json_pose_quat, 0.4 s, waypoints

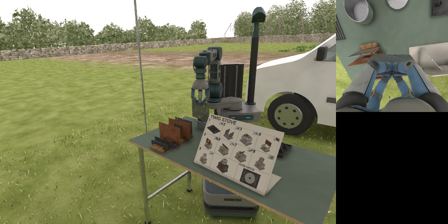R 381 -266 1074, -1 -1 -100, 100 -7 0, 3, tips 0 -11 156, 11 0 156, 0 11 156, -11 0 156. Base. Camera 1747 -310 1479, -94 -12 -32, -11 99 -5
{"arm": {"position": [0.381, -0.266, 1.074], "rotation": [0.002, 0.732, 0.681, -0.005], "gripper": 0.003, "thumb": [0.000, -0.011, 0.156], "index": [0.011, 0.000, 0.156], "middle": [0.000, 0.011, 0.156], "ring": [-0.011, 0.000, 0.156]}, "base": [0.000, 0.000, 0.000]}

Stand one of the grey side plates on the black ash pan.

{"arm": {"position": [0.416, -0.104, 1.057], "rotation": [0.002, 0.862, 0.507, -0.005], "gripper": 0.000, "thumb": [0.000, 0.011, 0.142], "index": [-0.021, 0.000, 0.132], "middle": [0.000, -0.021, 0.132], "ring": [0.021, 0.000, 0.132]}}
